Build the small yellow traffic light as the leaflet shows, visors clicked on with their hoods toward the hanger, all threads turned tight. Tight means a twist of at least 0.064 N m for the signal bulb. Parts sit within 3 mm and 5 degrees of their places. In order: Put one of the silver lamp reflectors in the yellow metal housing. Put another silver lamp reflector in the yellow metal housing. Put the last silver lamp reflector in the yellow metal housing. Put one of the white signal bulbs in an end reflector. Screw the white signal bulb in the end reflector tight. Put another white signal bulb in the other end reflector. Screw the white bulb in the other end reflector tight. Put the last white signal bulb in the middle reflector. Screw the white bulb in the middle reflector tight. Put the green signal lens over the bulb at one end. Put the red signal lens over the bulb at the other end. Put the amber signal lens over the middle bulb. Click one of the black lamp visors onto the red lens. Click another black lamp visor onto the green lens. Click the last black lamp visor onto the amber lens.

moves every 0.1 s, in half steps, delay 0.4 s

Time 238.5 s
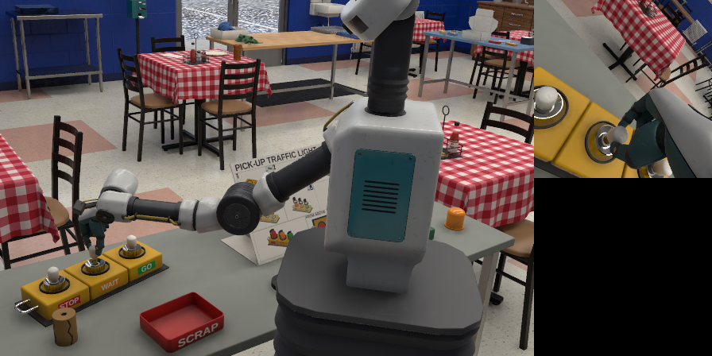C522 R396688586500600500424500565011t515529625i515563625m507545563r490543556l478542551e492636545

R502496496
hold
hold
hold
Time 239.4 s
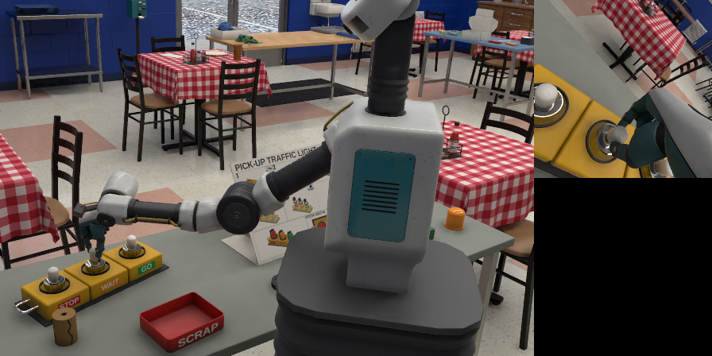C522 R397689586500600500424500565011t515529625i515564626m507545563r490543556l478542551e492636545

Rt493497500i507503500m500500503r500499502l501499502
Rt488502500i512498500r500500502l501500502
Rt485507500i513493500m500500502r500500502
Rt490508500i509492500
Rt498510500i502491499m500500502r500500501l500500501
Rt507512499i496489497
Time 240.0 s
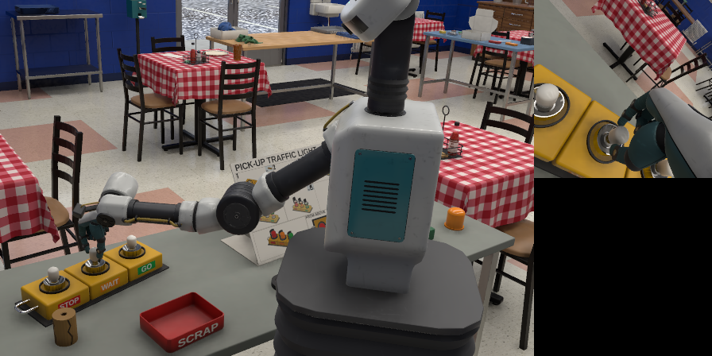C522 R396689585500600500424500565016t509525625i522567626m507545566r490541559l478541553e492636545

Rt510513499i493487497r500500501
Rt511508500i494492498
Rt511507499l501500501
Rt512508498i495493496m500500501
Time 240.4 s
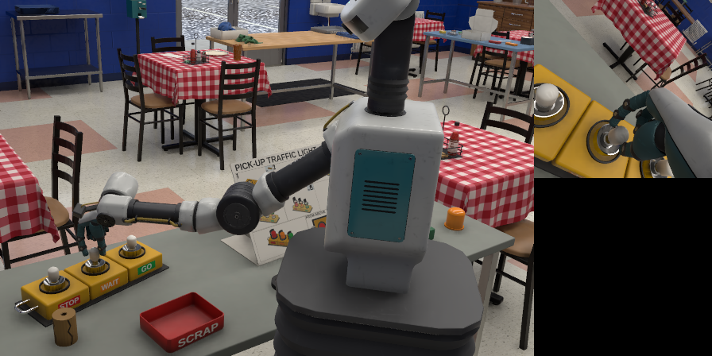C522 R396689586500600500424500565003t500534625i530558625m507545568r490542560l478541555e492636545

Rt512509498i494492496
R502496498t512510497i494492496
Rt512511496i493491496r500500501
Rt511512496i494490496
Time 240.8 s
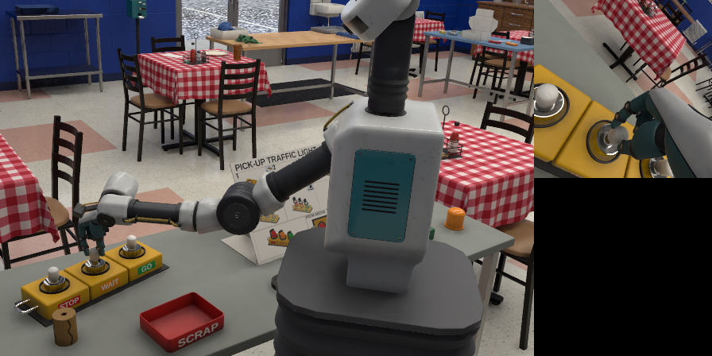C522 R396689586500600500424500565004t504532625i527558626m507545569r490542561l479541556e492636545

Rt510513496
Rt508514496
Rt503500499i498502500
Rt502497499i498504500
